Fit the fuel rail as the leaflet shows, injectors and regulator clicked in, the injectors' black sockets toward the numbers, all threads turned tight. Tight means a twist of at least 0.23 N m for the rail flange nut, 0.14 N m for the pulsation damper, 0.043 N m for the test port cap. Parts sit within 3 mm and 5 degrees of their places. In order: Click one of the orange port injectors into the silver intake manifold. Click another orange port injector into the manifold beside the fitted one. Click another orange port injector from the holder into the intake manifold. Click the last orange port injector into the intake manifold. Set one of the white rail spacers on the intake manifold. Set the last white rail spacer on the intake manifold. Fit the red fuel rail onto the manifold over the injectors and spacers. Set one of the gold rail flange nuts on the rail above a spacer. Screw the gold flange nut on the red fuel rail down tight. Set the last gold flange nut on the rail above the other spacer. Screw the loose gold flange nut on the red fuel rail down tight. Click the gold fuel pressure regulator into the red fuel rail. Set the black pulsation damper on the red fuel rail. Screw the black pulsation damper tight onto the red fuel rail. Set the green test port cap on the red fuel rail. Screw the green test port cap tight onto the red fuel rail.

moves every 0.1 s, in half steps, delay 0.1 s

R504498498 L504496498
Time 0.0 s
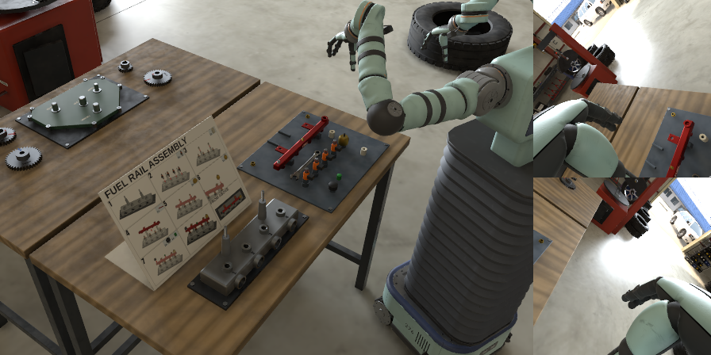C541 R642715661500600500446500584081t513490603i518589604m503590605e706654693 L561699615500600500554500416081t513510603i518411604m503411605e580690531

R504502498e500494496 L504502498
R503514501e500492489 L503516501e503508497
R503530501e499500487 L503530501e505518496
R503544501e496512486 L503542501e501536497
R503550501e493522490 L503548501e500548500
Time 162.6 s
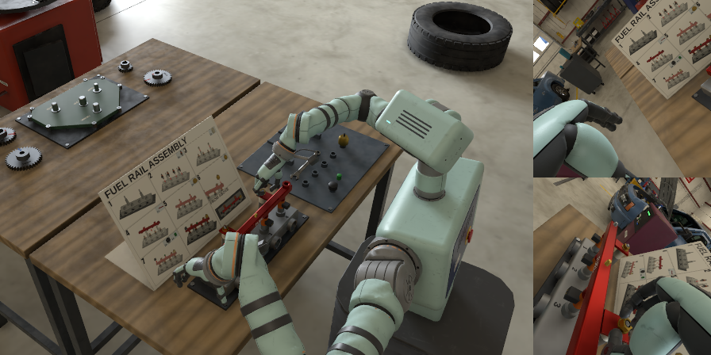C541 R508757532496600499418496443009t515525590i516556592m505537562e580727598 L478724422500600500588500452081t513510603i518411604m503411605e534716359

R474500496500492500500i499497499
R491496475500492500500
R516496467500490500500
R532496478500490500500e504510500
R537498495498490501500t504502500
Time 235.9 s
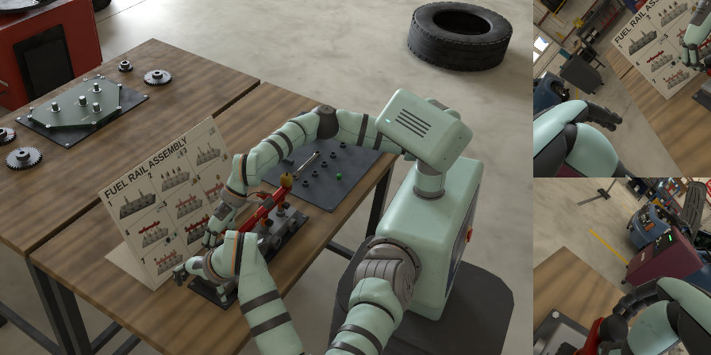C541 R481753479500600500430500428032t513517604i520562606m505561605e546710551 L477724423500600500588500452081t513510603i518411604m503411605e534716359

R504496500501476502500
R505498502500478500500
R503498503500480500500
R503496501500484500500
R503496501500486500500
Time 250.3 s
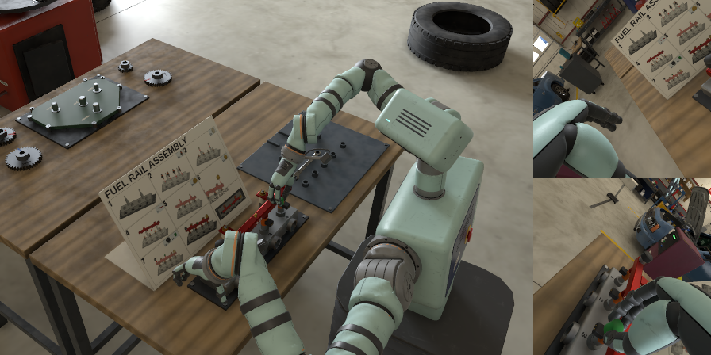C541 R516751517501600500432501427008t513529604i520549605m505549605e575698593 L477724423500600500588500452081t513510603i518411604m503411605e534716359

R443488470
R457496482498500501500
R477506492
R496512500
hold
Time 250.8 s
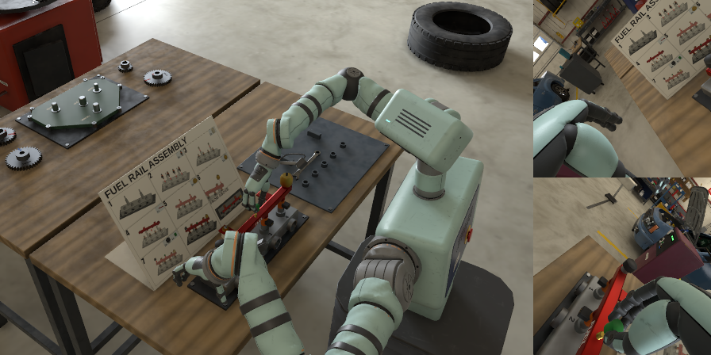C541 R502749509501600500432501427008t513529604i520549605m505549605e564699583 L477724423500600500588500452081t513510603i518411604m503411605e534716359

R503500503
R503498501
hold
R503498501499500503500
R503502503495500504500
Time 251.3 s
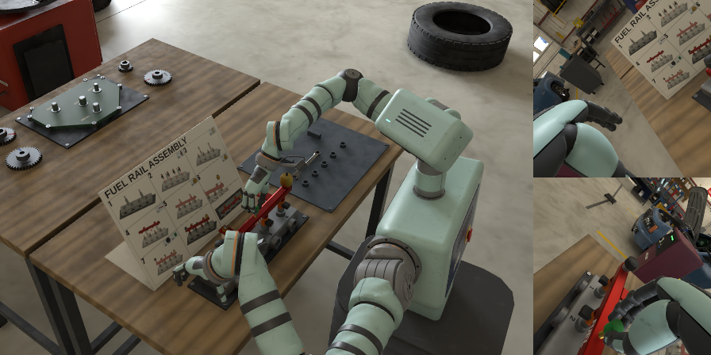C541 R502750509501600499432500427008t513529604i520549605m505549605e564700583 L477724423500600500588500452081t513510603i518411604m503411605e534716359

R506508504491502504500
R504508505493502503500
R503504503
R502504499
R504506498
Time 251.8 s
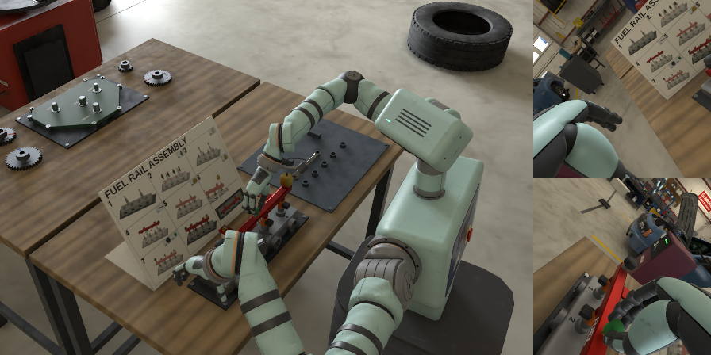C541 R502753510498600495431495428008t513529604i520549605m505549605e566703585 L477724423500600500588500452081t513510603i518411604m503411605e534716359

R504506500
R503504503
hold
hold
hold
R504498500500528500500
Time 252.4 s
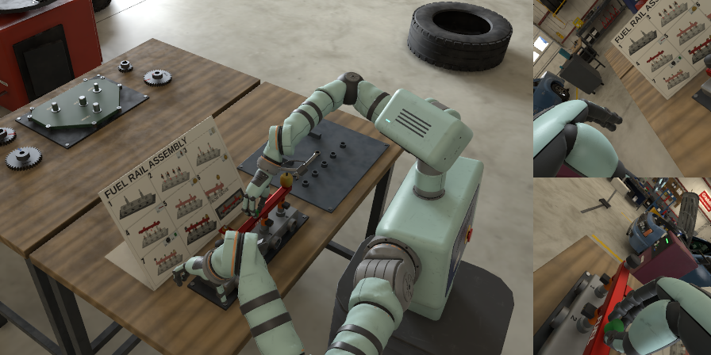C541 R502754510498600495431495428008t513529604i520549605m505550605e565704586 L477724423500600500588500452081t513510603i518411604m503411605e534716359

R504498500500558500500
R504498500500568500500
R504498500500568500500
R503498501501568502500
R503498501501564502500
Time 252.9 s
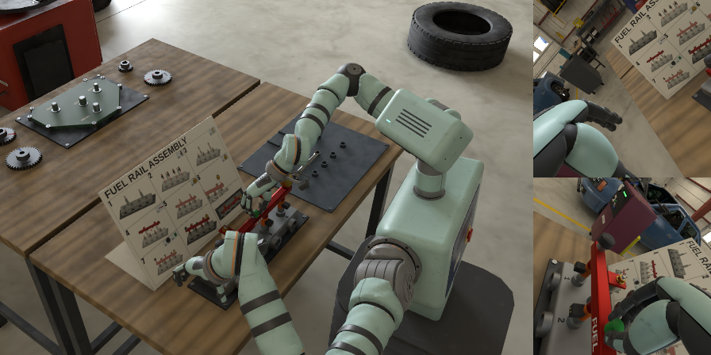C541 R502754510496600497404495473008t512529604i520549605m505550605e564695581 L477724423500600500588500452081t513510603i518411604m503411605e534716359

R503496501500540500500
R503496501500514500500
hold
hold
Rt501507498i499495499m500497499
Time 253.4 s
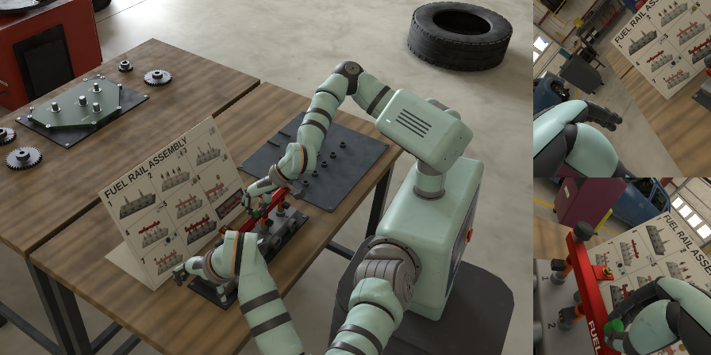C541 R502754510495600498400495497008t512529604i520549605m505549605e561690575 L477724423500600500588500452081t513510603i518411604m503411605e534716359

Rt500502500i500498500m500499500
Rt500499500i500501500m500501500
Rt500499500m500501500
Rt500498500i500502500m500502500
R503498501t500498500i500503500m500503500
Rt500497500i500504500m500503500
Rm500503500
hold
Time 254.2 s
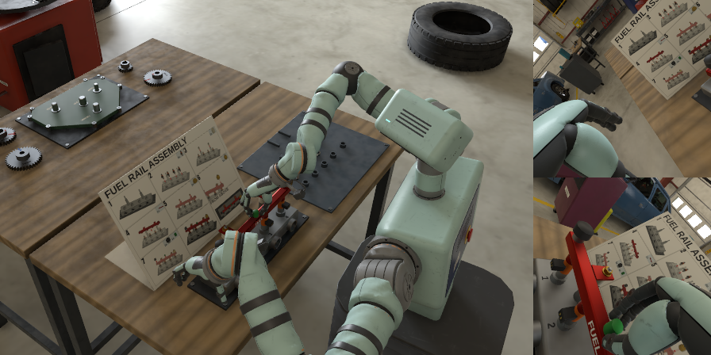C541 R502754510495600498400495497016t512525604i521554606m506554605e561690575 L477724423500600500588500452081t513510603i518411604m503411605e534716359

hold
Rt501499500m500501500
hold
hold
Ri499500500
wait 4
R505498502
hold
hold
hold
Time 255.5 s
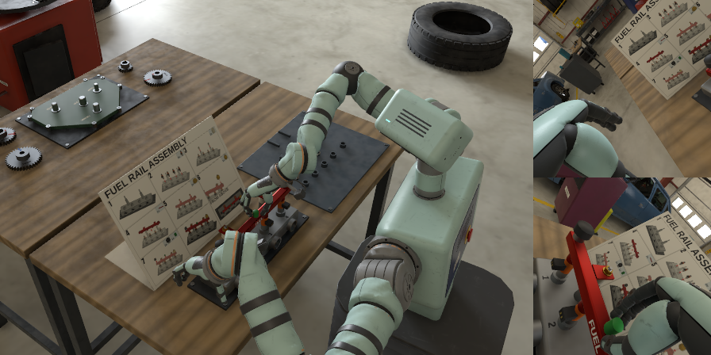C541 R502754510495600498400495497019t513523604i520555606m506556605e561690575 L477724423500600500588500452081t513510603i518411604m503411605e534716359

R488496503500496500500
R479494502500490500500
R494496487500488500500
R510496474500488500500
R525498483500486500500t500504500
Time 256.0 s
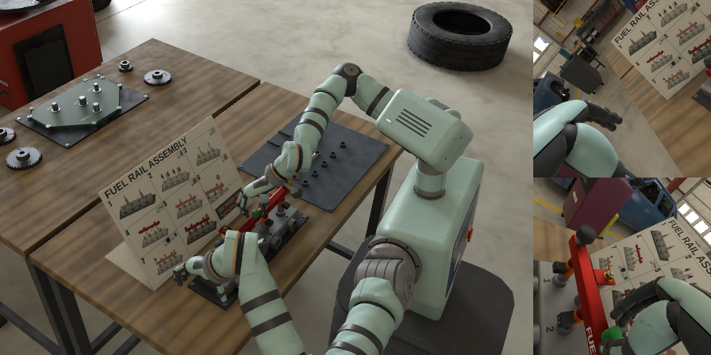C541 R500754508495600498401495490023t512520605i520555606m506556605e561691575 L477724423500600500588500452081t513510603i518411604m503411605e534716359

R531498502501486502500t500503500
R522498525499488503500t500501500
R506498539498488501500
R488498533499488498500
R475498517500488500500m499496499
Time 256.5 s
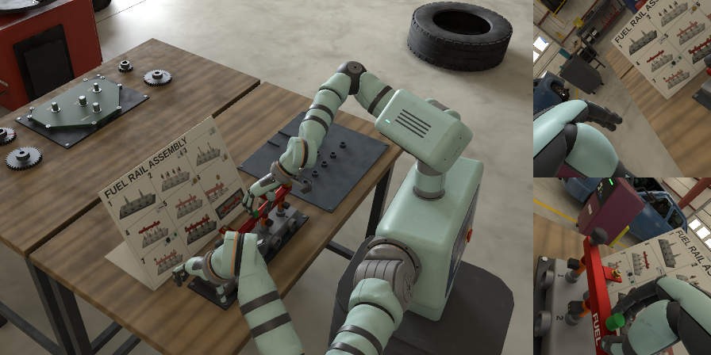C541 R503754511495600497403494478022t513524605i521559606m506557606e565693581 L477724423500600500588500452081t513510603i518411604m503411605e534716359

R476496491500488500500i500496499m500499500
R489496470500488500500i500499499
R509496466500488500500
R527496473500488500500i500501500
R533498495500488500500t504504500
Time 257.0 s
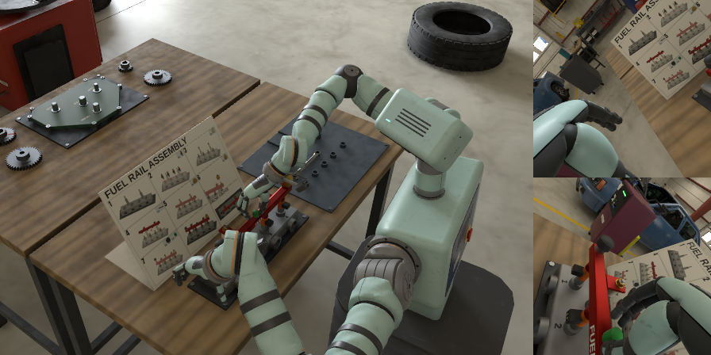C541 R501754507496600497406495466022t511521605i520555605m506555605e563695579 L477724423500600500588500452081t513510603i518411604m503411605e534716359

R526500519498488501500
R508500534498488501500
R488500538500488500500
R477498523500488500500m499495498
R472496501500488500500t499499499e489502490
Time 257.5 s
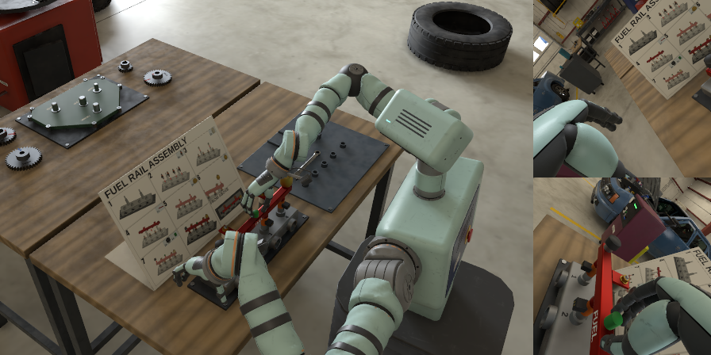C541 R502754512496600496411495455021t513524605i521559606m506556606e567697585 L477724423500600500588500452081t513510603i518411604m503411605e534716359

R486496478500488500500t499499500i499498500
R504496463500488500500i500499500
R523496473500488500500m500501501
R536496487501488502500t504504500
R529498511501488502500t503504499
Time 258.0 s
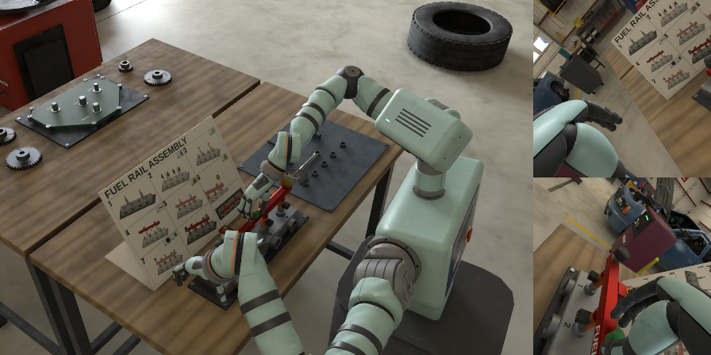C541 R502754507497600496416495445022t511521605i520555605m505556605e564697582 L477724423500600500588500452081t513510603i518411604m503411605e534716359

R515500530500488500500
R494500535497488499500
R475500528500488500500m500495498
R471498508500490500500t500499500m500495498
R478496485500490500500
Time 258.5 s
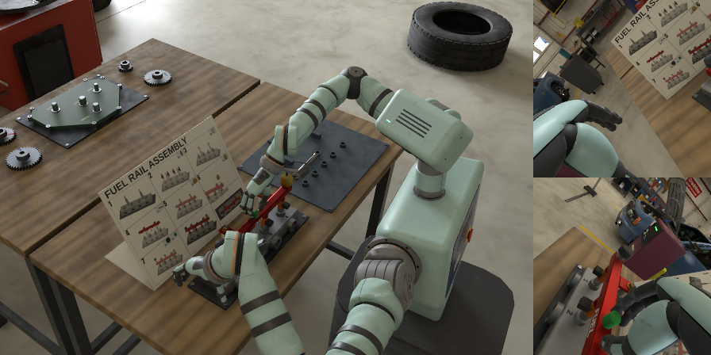C541 R501755512497600495423495436021t513524604i521558606m505556605e567700586 L477724423500600500588500452081t513510603i518411604m503411605e534716359

R500496470500488500500m500500501
R521496467500488500500m500501501
R534496483500488500500
R537498504501488502500t503505500
R519500524500488500500t501503500
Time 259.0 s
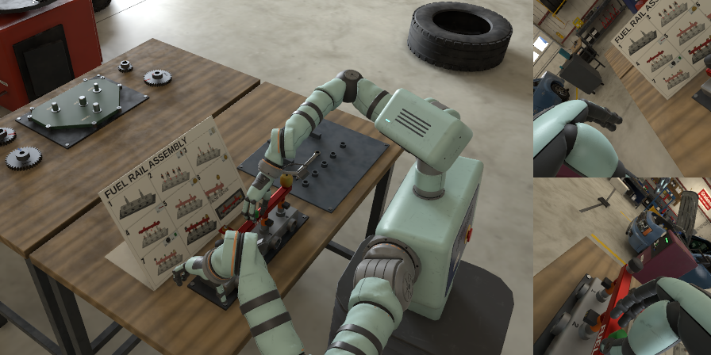C541 R504754507498600495431495428022t512522604i520555605m505556606e564701584 L477724423500600500588500452081t513510603i518411604m503411605e534716359

R498500536500488500500t500501500
R477498527500488500500m500498499
R466498513500488500500
R474498491500488500500
R493496475500488500500
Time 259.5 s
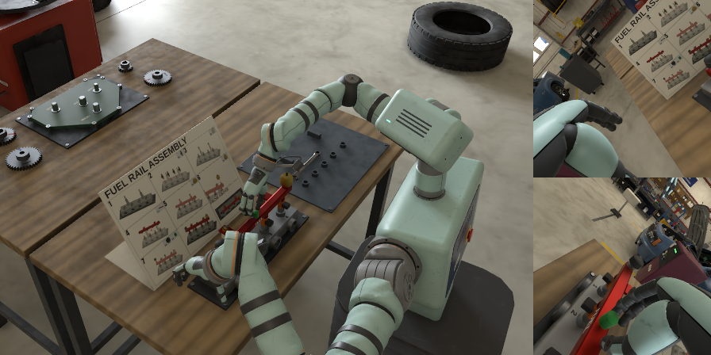C541 R500755512498600495440495420020t513523604i520556606m506556605e565706586 L477724423500600500588500452081t513510603i518411604m503411605e534716359

R516494471500488500500
R534496479500488500500
R539498498498488501500
R528498519498488501500t503504500
R504498529500488500500t501501500
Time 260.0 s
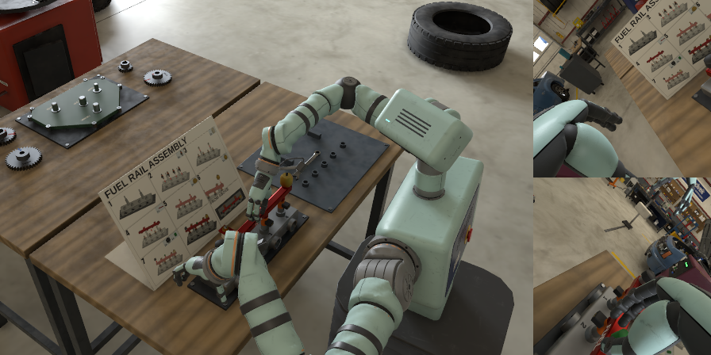C541 R505755508499600494450495413021t512522605i520555605m506556605e564708585 L477724423500600500588500452081t513510603i518411604m503411605e535716359

R480500530500488500500
R468500516500488500500
R467500499500490500500m499495499
R481498495500494500500
hold
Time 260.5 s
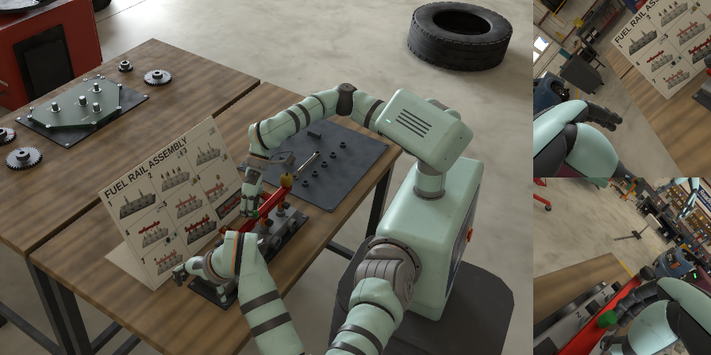C541 R498755511500600494460495409020t513523605i520556606m505556605e562712583 L477724423500600500588500452081t513510603i518411604m503411605e534716359

hold
hold
R503496501m500501500
R502496499
R507496486
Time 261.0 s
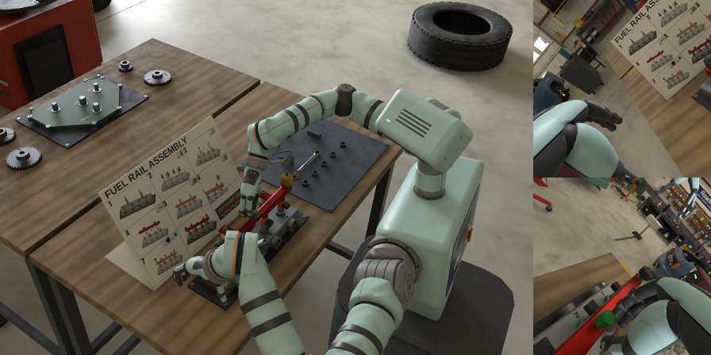C541 R498755511500600494460495408020t513523605i520555605m505556605e562712583 L477724423500600500588500452081t513510603i518411604m503411605e534716359

R515496474
R527496477e500486500
R537496490
R534498507t503505500
R521498524
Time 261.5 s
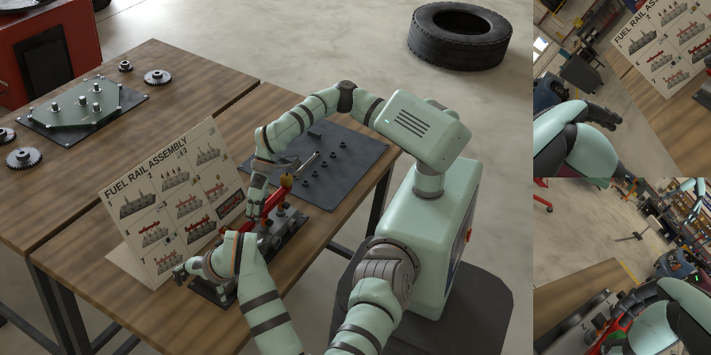C541 R504755507500600494460495409022t512521605i520555605m505556605e562710583 L477724423500600500588500452081t513510603i518411604m503411605e534716359

R498498529t501501500
R477498527
R468500512t500499500m500495499
R470500496
R487498480
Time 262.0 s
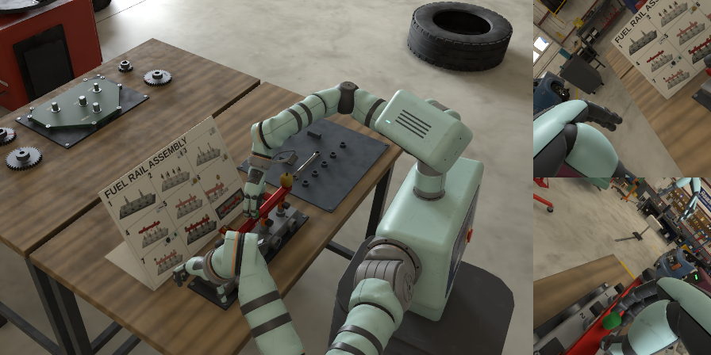C541 R500755512500600494460495408021t513523605i521558606m505556606e563712585 L477724423500600500588500452081t513510603i518411604m503411605e534716359

R507496471
R527494477m500501500
R539494490
R535496506t504505499
R521498524
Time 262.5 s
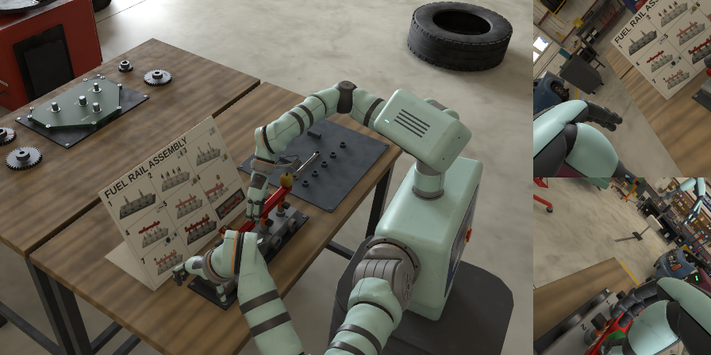C541 R504755507500600494460495409022t512521605i520555605m505556605e562710583 L477724423500600500588500452081t513510603i518411604m503411605e534716359

R496500530t501501500
R477500527
R468500512m499496499
R470498496m499494499
R485496480m500498499
